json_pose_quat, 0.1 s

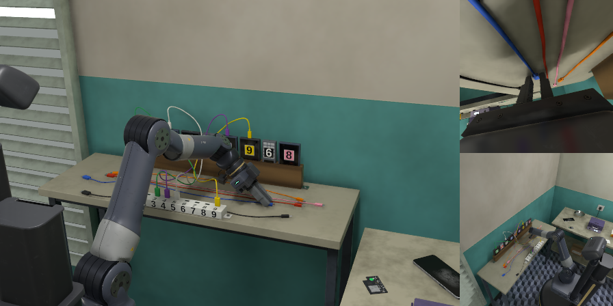R 557 -271 866, -1 -71 -71, 100 0 -1, 16. Base. Camera -868 -686 1639, 87 32 -38, 34 -94 -2
{"arm": {"position": [0.557, -0.271, 0.866], "rotation": [0.268, 0.653, 0.654, -0.273], "gripper": 0.016}, "base": [0.000, 0.000, 0.000]}

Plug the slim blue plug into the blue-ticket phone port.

{"arm": {"position": [0.556, -0.271, 0.865], "rotation": [0.269, 0.654, 0.653, -0.272], "gripper": 0.000}}
